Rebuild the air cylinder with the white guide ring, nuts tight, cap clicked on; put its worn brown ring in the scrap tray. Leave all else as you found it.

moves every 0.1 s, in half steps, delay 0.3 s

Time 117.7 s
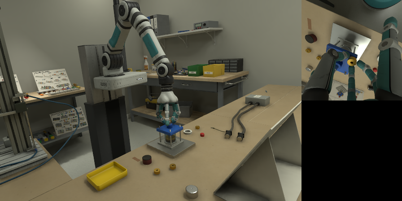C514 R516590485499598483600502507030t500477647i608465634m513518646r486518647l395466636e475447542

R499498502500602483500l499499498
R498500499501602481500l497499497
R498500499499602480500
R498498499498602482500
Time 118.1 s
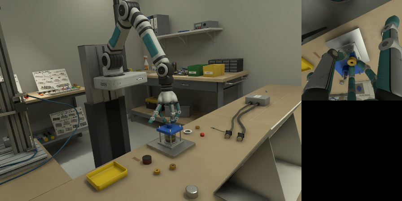C514 R516590485499598482576489436030t500477647i609465633m513518646r486519647l390464632e475447543

R497498501500600483500
R497498501501600481500
R498498499499602480500
R498498499499602480500
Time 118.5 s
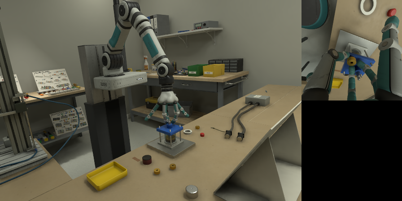C514 R516590485499598482508482402030t500477647i608465633m513518646r487519646l389464631e475447543

R497498501500602483500
R497498501500602483500
R498500499499600480500m501502501
R497500501499600480500t500502499i504498496m500500501r500499500l499499499
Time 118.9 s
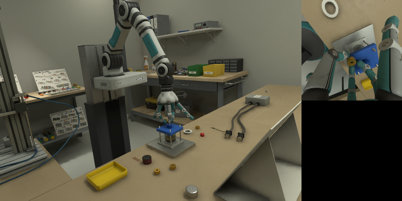C514 R516590485500598483436486425029t500477647i608465633m513517646r487519646l388464630e475447542

R497498501500602483500t500506499m498497500r502496500
R497498501500602483500m497496500
R497498501499574487500t500504500m497495500r503496500l499500499
R497498501500534494500t500499500m497496500r503496500
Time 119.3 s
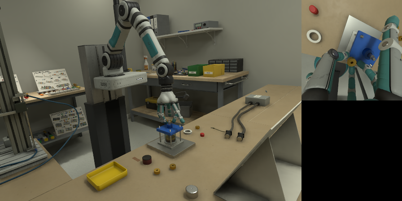C514 R516590485500599483400498491029t500478647i609465633m514519647r487518646l388464630e475447542

Rt500501499m499499499r500500499
Rt500505498i502500498m497498498r501497498l500500499
Rt500509496i499501501m496496496r502495497l502501502
R498498499499472504500t500510496i496502503m495494496r504494497l505502504
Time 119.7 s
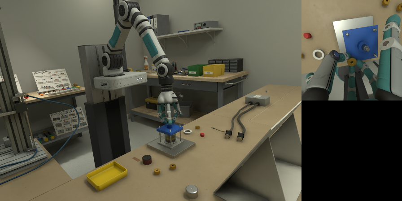C514 R516590485499599483406505535022t500480647i610464632m512515648r489515647l388464630e475447542

R498498499500432513500t500508496i495502504l506502505
R497498501500406517500t500508496i495501504m496493496l506502505
R497498501500398517500r505494496l506502505
R497496501500398517500i499500501
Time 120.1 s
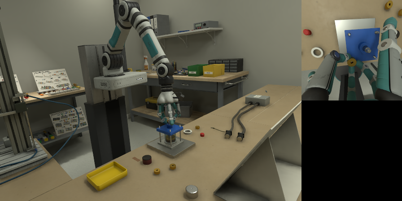C514 R516590485500598483402503520020t500482646i605466636m510515646r489515646l393465635e475447542

R497496501502398518500
R497498501502398518500
R498498499499398519500
R498496499499398519500
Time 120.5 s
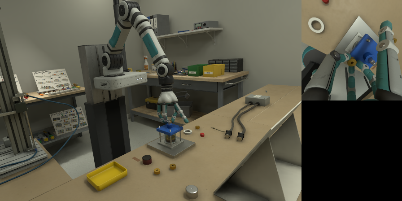C514 R516590485500598483416490447020t500483646i601467640m510516647r489515646l399467639e475447543

R498498499500398517500
R496498499500400517500t500506497m497491496
R496498499499398519500
R498498499499398519500
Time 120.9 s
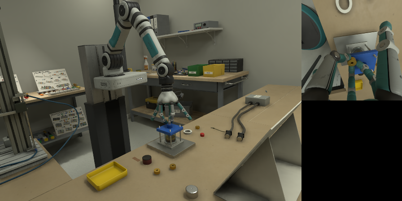C514 R517590485499599483478483404020t500483646i600467640m510516647r488515647l400468640e475447542

R498498499500398517500
R498498499500398517500
R498498499500398517500
R498498499499398519500
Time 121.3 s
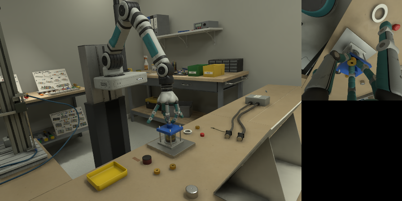C514 R516590485499599483545485412020t500483646i600467640m511515647r489515646l400468640e475447542

R498498499499398519500
R497498501500398517500
R497498501500400517500
R498498499499398519500t500508496m497494497
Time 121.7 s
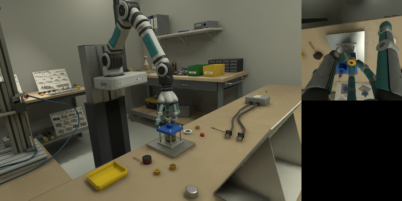C514 R516590485499598483597497478020t500482646i600467640m511514646r489515646l400468640e475447542

R498500499499398519500
R498498499500398517500
R496498499500398517500
R496498499499398519500
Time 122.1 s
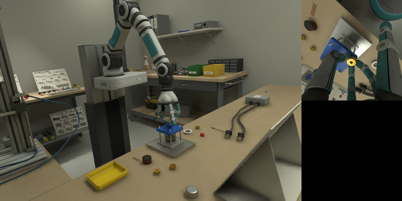C514 R517590485499598483585510552020t500481647i600467640m510514646r489514646l400468640e475447543

R498498499499398519500
R498500499500398517500
R496500499500398517500t500509495m497494497r503495498
R496498499500406517500
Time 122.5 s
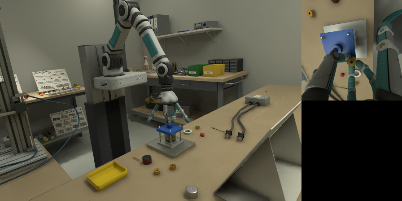C514 R516589486499598483524517596020t500482647i600467640m511514646r490514645l400468640e475447543

R497496497505442510500
R499494497512480502500
R497490497513496499500
R497488497513500499500
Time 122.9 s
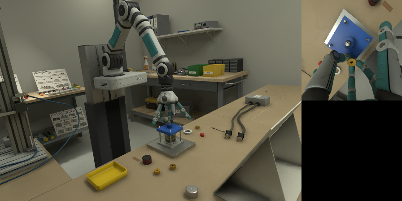C514 R516589486499599483454514588020t500482646i600467640m511514646r490514646l400468640e475447543

R499484497
R498484499
R497488501
R497494501t500508496r503493497
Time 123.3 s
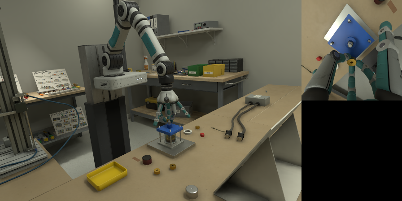C514 R516588485500600493450506587020t500482646i600467640m511514646r489515646l400468640e474447541

hold
hold
hold
R501478503501512498500
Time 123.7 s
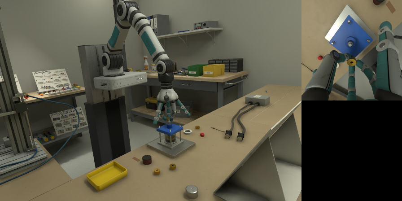C514 R516586485500600493451506587020t500482646i600467640m511514646r489515646l400468640e473447541

R508456503501528498500
R516450502501560496500
R525458503502588494500
R530466500502600494500
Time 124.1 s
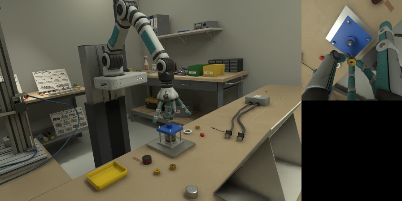C514 R517583485500600493457506590020t500482646i600467640m511514646r489514646l400468640e473446542

R529476502502600494500
R529484502502600494500
R527490502502602494500
R527494502502602494500
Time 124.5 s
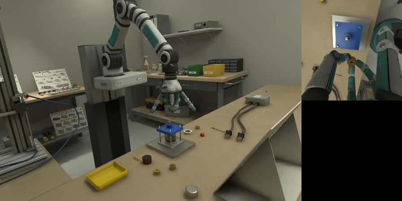C514 R523575485500600494520506598020t500482646i600467640m511514646r489514646l400468640e472443545

R529496502502600494500
R529500502502600494500
R527504502501600496500
R527508502501600496500
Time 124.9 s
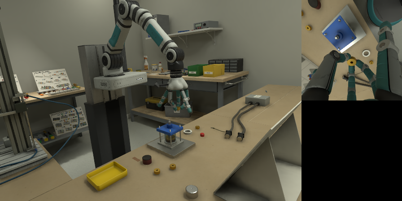C514 R529573486500600496582502557020t500482646i600467640m511514646r489514646l400468640e475445545

R529512502501600496500
R529516502501600496500
R527522502503602497500
R527526502503602497500
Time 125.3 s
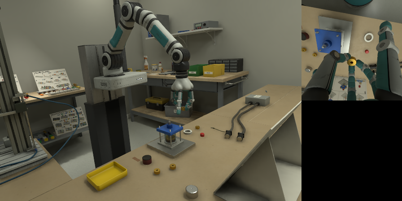C514 R536575486500600497599500485020t500482646i600467640m511514646r489514646l400468640e478448544

R529536502501600496500
R529546502501600498500
R527566502501596498500
R525592501501590498500
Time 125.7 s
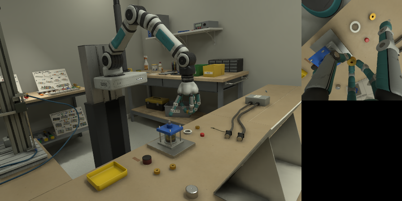C514 R543580487500600499561499421020t500482646i600467640m511514646r489514646l400468640e483453542

R517604500501570498500
R508600501501538498500
R502582501501514498500
R497560501
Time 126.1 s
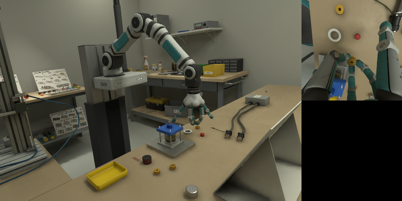C514 R549598487500600500496500400020t500482646i600467640m511514646r489514646l400468640e491464538

R497536501t500504498m498497499r502496498
R497516501498500499500t500501500m500499500r500499500
Rt500499500m500501500r500501500
Rm501501500r499501500
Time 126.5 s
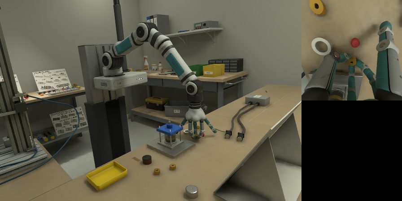C514 R550614487500600501485501401020t500482646i600467640m511514646r489514646l400468640e496477534

Rt500499500r499501500
Rt500499500m501501500r499501500
Rt500496500m503504500r497504500
Rt500495499
hold
R498494499t500499500i504499497l496499497
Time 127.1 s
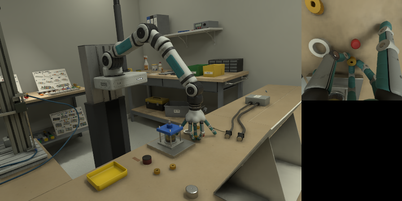C514 R550615487500600500485500401024t500480647i600467640m512516647r488516647l400468640e497478534

R498476499
R496452500t500498501i507498495m501502500r499502500l493498495
R490424498500498500500t500497500i507498494m502503500r498503500l493497494
R481406493500494500500i506498495l494498495
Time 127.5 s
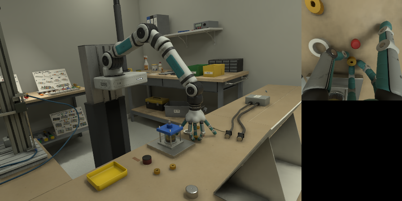C514 R550615487500600500485500401032t500475646i601467639m514519647r486519647l399468640e497478534

R459398483500486500500
R437400475502478501500l496499497
R414412466502472501500i504499496l496499496
R401430461500466500500i503499497
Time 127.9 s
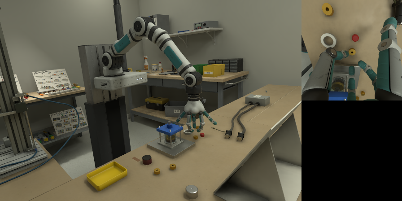C514 R548600487500600499487499401038t500473646i607465635m516522647r484522647l393465634e492467536

R402452459500466500500i503499497l496499496
R409470462501468503500
R431488472501476503500i504499496l496498496
R455500483500484500500
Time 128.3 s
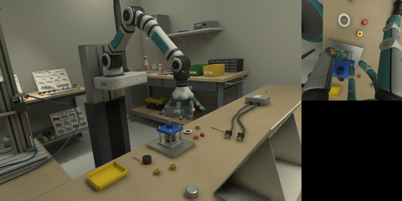C514 R532582480501600500508500400039t500473646i610465632m516522647r484522647l391465632e479453538

R477502492i503499497
R491500497499498502500
R497500501
R499500502
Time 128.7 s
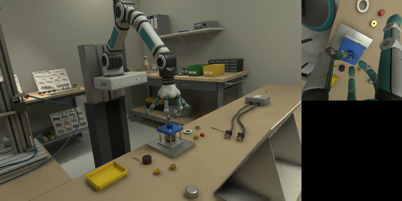C514 R517578473501600500526500404039t500473646i611464631m516522647r484522647l389464631e471449536

hold
hold
R496512500
R496526500
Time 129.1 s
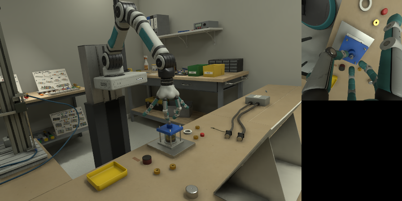C514 R516579473500600500527500404039t500473646i611464631m516522647r484522647l388464630e471449536

R496540500
R497544501
R497536501
R497522501
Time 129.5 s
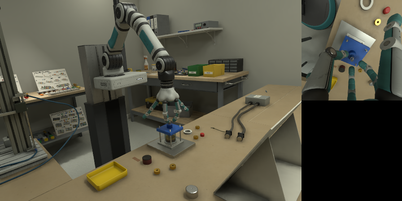C514 R516583473500600500527500404039t500473646i611464631m516522647r484522647l388464630e472451535

R498510499
hold
hold
Rt500501500i502499498m499498500r501499500l499500499
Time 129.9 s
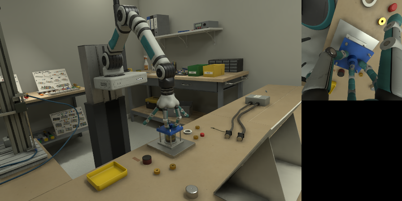C514 R515590473500600500527500404039t500473646i611464631m517522647r484522647l388464630e474455532

Rt500504500m497496500r503496500
hold
Rt500504501m496496500r503496500
Rt500504501m496496500r503496500
Rt500505500m497495500r503496500
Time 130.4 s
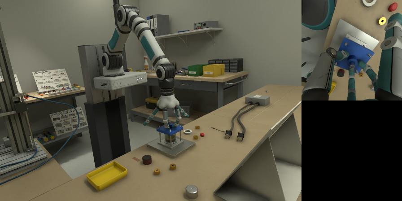C514 R515590473500600500527500404034t500475646i612464630m515520647r485520647l389464631e474455532

Rt500506500m500499500r503496500
Rt500502499m498498499r501499499
Rt500505497i499500500m496495497r503496497l499499499
Rt500508495i496501504m494492495r505494496l502501502
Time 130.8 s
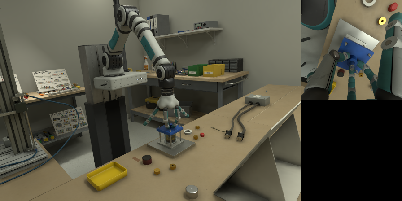C514 R515590473500600500527500404025t500480647i612464630m512517648r488516647l390464632e474455532

Ri493502506l505502505
Ri493502506l507503506
Ri494502505l507502506
Ri494502504l506502505
Rl504501503
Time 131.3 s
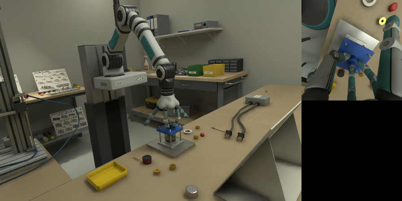C514 R515590473500600500527500404023t500481647i609464633m512516647r488516647l390464632e474455532

R499494502
R499480502i495502503m494493496l501500501
R497462501i494502504
R497448501t500508496i494502504r506494496
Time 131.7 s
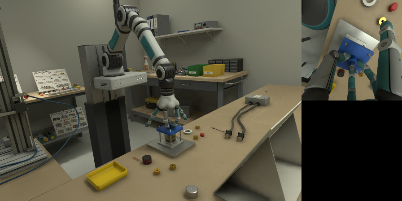C514 R515590473500600500527500404023t500481646i600467640m512516647r488516647l399467639e474455532

R497442501t500509495m493491495r506493495
R497440501t500510495i499501501r507492495
R500444500m493491494
R513454499500496500500i501500499r507493495
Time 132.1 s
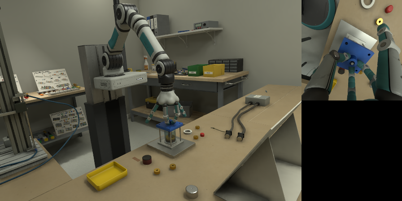C514 R515584473500600500527500404023t500481647i595469643m512517647r488516647l400468640e472451534

R531466497500490500500i501499499
R560494494500482500500
R586520493500474500500i499500500
R599542492500468500500
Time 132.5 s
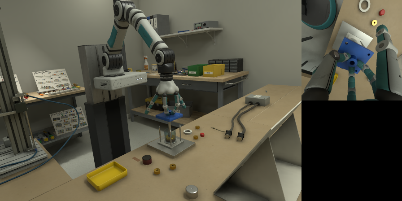C514 R517573473500600500528500404023t500481646i594470644m512516647r488515646l400468640e470447538

R603554491501466498500
R601562493501468498500i497501501l501500500
R597566491499468497500
R591574491498470499500i497501501l502501501
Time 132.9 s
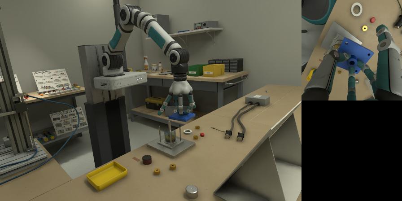C514 R534576471499600500545500411023t500481647i593470643m512516647r489515646l400468640e479456535

R582580492498474499500l504502503
R564582494499478497500l505502503
R544574495499484497500
R522558498499492497500r507494496l501500500
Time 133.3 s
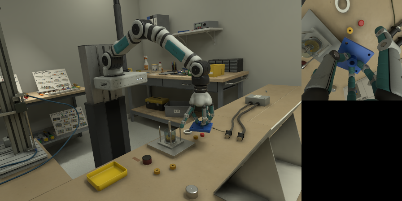C514 R553589470499600501563501422023t500481647i590471644m512516647r489515646l402468641e493476531

R507542498t500508496m494493496r505495497l500499500
R499522497t500503499m498498499r502498499l499500500
Rt500499500m500501500r500500499
Rm500501500r500501500
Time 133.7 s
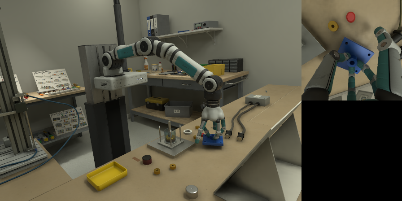C514 R566609469499600501574501433023t500481647i589471645m512516647r489515646l407470643e500497529

Rt500499500m500501500r500501500
Rm500501500r499501500
Rt500497499m502502499r498502499
Rt500494499i508497496m503504499r497504500l494498496
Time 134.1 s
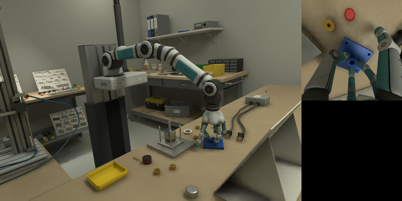C514 R567612468500600500574500432026t500479647i589471645m513518647r488517647l405470643e500500529

Ri516495491l492497494
Rt500498500i516495491l491497494
R496498500i514496490r499502500l490497493
Ri509497492l491497492
Ri506498494l495498495
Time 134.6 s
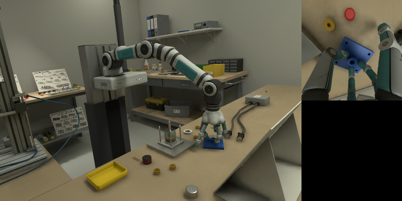C514 R566612468500600500574500432036t500473646i600467639m515521646r485520646l400468640e500500529

Rl494498494
Rl494498495
R497488501i501500499
R497470501
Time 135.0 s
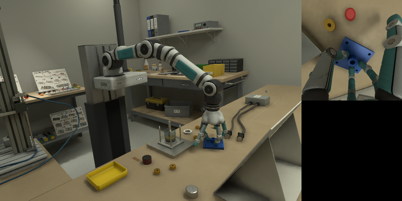C514 R566612468500600500574500432037t500474646i611464631m516522646r484521646l393466635e500499529

R487446501500502500500t500496500i501500500m502503500r498503500l496499496
R469428503500508500500t500492500m504506500r496506500
R445420505500516500500t500489500m506508500r494508500
R423424508500524500500t500489500m507509500r493509500l497499497
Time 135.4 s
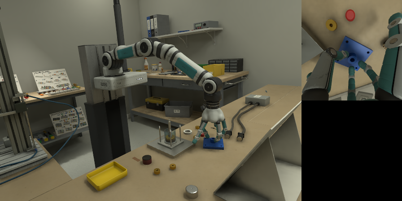C514 R566608468500600500574500432037t500474646i612464629m516522646r484521646l389464631e500497529

R405432510500530500500r495507500
R396442510502532501500
R391452511502532501500l498499498
R390460510502534501500
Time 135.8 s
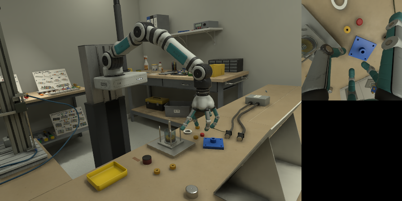C514 R553591469500600499563499423060t500461646i613464629m522530646r478530646l389464631e493477531

R396468510502534501500
R407476510501530503500l500500499
R427484507499522502500
R449494507500514500500
